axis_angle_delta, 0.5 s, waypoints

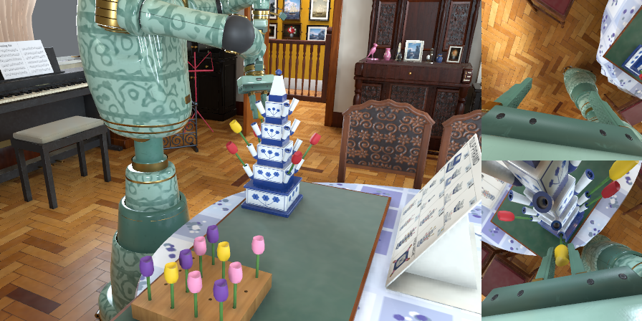R 392 -42 266, 19 -34 -92, -87 -49 0, 24. L 346 341 422, 0 0 -100, 1 -100 0, 110. Base. Camera 512 -1281 568, -14 93 -34, 99 15 1

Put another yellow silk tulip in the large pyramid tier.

right position: 0.1 -0.1 -0.1; gripper: 3.9
left position: 0.0 0.0 0.0
base: 0.0 0.0 0.0
